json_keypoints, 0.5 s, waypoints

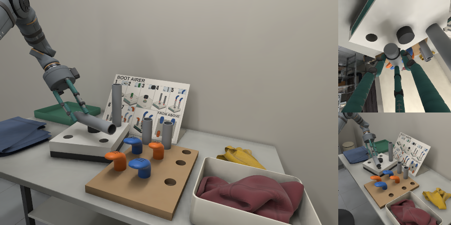R 555 -45 156, -11 -69 -72, 96 12 -26, 49. Base. Camera -56 -584 430, 91 28 -30, 32 -94 8
{"arm": {"points": [568.2, 37.6, 242.6, 522.6, -49.0, 165.2, 588.3, -40.5, 147.4]}, "base": [0.0, 0.0, 0.000]}

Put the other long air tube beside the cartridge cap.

{"arm": {"points": [571.7, 85.6, 214.9, 529.5, -0.1, 136.2, 587.0, 7.4, 120.2]}, "base": [-0.1, 0.0, 0.000]}
